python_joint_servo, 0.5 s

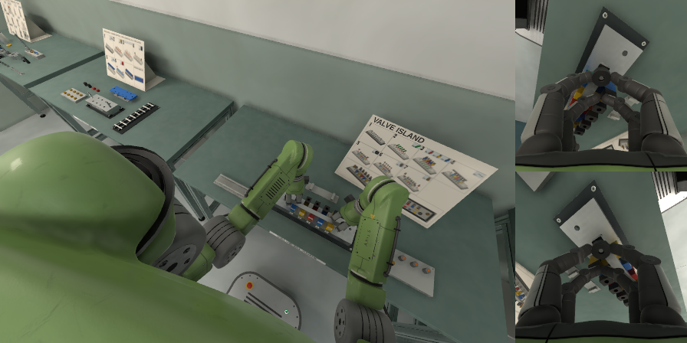R joints -12 -13 49 81 124 148 -13, 463 -98 100, 5 9 -99, -84 55 0, 22, tips 18 -19 146, 18 19 147, -18 7 143, -18 -6 143. L joints -12 -26 74 61 136 133 -8, 462 98 101, 5 -10 -99, 88 47 0, 23, tips 19 19 147, 18 -19 147, -18 -9 143, -18 9 143. Torso joints 787. Base. Camera 94 37 773, 49 30 -82, 52 -86 0
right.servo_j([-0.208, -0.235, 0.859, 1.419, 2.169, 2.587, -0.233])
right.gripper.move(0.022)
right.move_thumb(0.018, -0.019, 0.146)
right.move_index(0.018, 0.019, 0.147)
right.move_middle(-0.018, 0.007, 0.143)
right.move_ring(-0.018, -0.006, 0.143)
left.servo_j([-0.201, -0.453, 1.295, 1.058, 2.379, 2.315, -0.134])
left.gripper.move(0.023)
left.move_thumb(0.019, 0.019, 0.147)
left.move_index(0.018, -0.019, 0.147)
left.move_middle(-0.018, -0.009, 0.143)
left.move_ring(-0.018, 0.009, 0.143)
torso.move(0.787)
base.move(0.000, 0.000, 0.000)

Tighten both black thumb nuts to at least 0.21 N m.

right.servo_j([-0.231, -0.128, 0.643, 1.582, 1.991, 2.663, 0.791])
right.gripper.move(0.007)
right.move_thumb(0.018, -0.011, 0.143)
right.move_index(0.020, 0.005, 0.142)
right.move_middle(-0.018, 0.008, 0.143)
right.move_ring(-0.018, -0.007, 0.143)
left.servo_j([-0.199, -0.496, 1.497, 0.805, 2.373, 2.343, -1.263])
left.gripper.move(0.007)
left.move_thumb(0.019, 0.008, 0.143)
left.move_index(0.018, -0.005, 0.141)
left.move_middle(-0.018, -0.006, 0.141)
left.move_ring(-0.018, 0.006, 0.142)
